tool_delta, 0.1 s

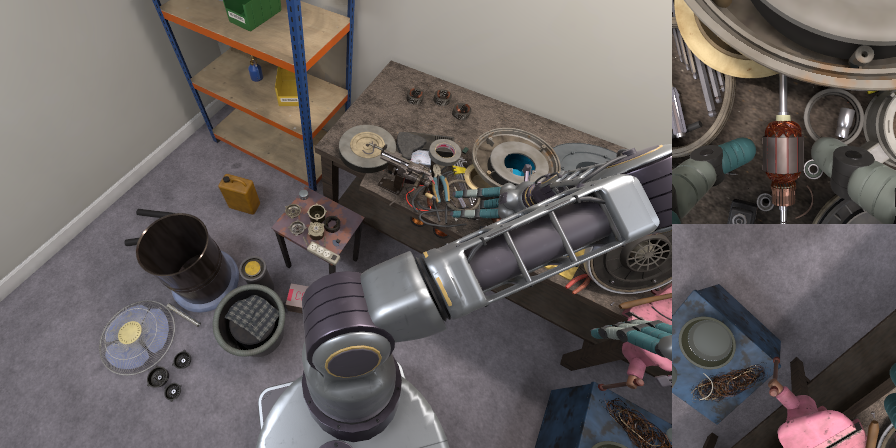R 720 886 95, 0 100 0, -22 0 98, 202, tips 0 -119 232, 37 116 235, 0 116 235, -37 116 235. L 587 1065 670, -1 92 38, 99 7 -14, 53, tips 0 41 231, 37 -159 211, 0 -40 235, -37 -159 211. Camera 1904, 0 86 50, 100 0 0

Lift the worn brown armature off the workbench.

R500500500 L499498508500500500503t500502501i500494495m500499500r500494495
